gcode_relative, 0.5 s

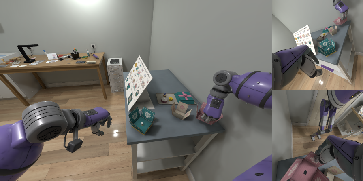R 354 -506 111, 16 -28 -95, -57 76 -32, 0, tips 15 40 125, 22 51 126, 4 53 124, -13 51 122. L 434 14 168, 6 -7 -100, -62 78 -9, 11, tips 15 -28 124, 15 -65 126, 7 -43 74, -10 -40 66. Base. Camera 170 -29 543, 76 -27 -60, -34 -94 0

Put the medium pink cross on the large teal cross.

T1 G91 G1 X0.7 Y1.8 Z6.7 A0.0 B0.0 C-0.5 S0.0
T2 G91 G1 X0.0 Y0.0 Z0.0 A0.0 B0.0 C0.0 S10.8
